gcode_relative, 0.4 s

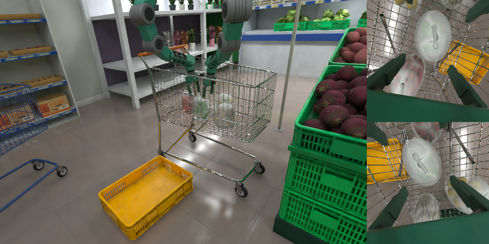R 300 52 703, 2 17 -98, 100 -8 0, 104. L 307 169 702, -2 -17 -99, -100 8 1, 103. Base. Camera -1009 -610 1220, 73 51 -45, 54 -84 -7

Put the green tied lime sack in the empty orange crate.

T1 G91 G1 X3.9 Y-7.6 Z-45.9 A-0.1 B0.1 C7.9 S103.6
T2 G91 G1 X-10.3 Y-5.0 Z-45.0 A-0.1 B3.1 C8.1 S103.5
